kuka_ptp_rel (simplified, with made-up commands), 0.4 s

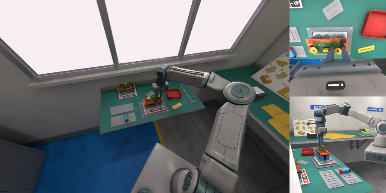R joints 4 66 82 94 -66 80 -144, 463 363 126, 0 1 -100, 77 -63 -1, 24. Torso joints 487. Base. Head 32 50. Camera -11 191 695, 55 34 -76, 53 -85 0

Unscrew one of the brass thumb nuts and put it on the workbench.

PTP_REL {A1 -0.08, A2 -0.36, A3 0.16, A4 -0.22, A5 0.40, A6 0.22, A7 -0.11}
GRIP(18.2)
